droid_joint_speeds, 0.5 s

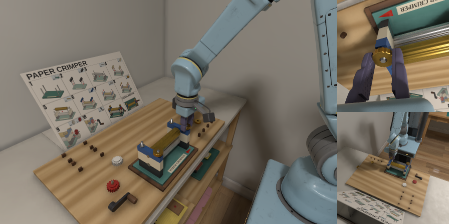R joints -16 18 -8 126 -7 42 -1, 440 61 931, 0 0 -100, 8 100 0, 25. Torso joints 478. Camera 207 479 1277, 50 -69 -52, -81 -59 2

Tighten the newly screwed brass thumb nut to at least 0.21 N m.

[-0.38, 0.07, -0.53, -0.05, 0.31, 0.05, 1.79, 1.00, 0.000]
